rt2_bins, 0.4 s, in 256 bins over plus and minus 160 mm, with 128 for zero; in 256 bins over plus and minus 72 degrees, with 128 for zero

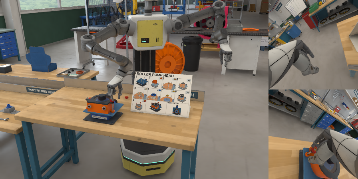R 636 -356 1022, 1 0 -100, 51 -86 0, 22, tips 14 23 134, 20 76 135, 7 47 80, -11 44 71. L 488 478 1158, 0 -1 -100, -100 0 0, 24, tips 14 -23 134, 16 -79 135, 7 -47 80, -11 -44 72. Base. Camera 2110 -488 1638, -92 16 -35, 18 98 -2

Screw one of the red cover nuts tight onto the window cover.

0 123 124 128 128 128 128 196 128 128 128 127 129 128 128 128 128 128 128 128 127 127 129 128 128 128 196 128 128 128 128 128 128 128 128 128 128 128 128 128 128 128
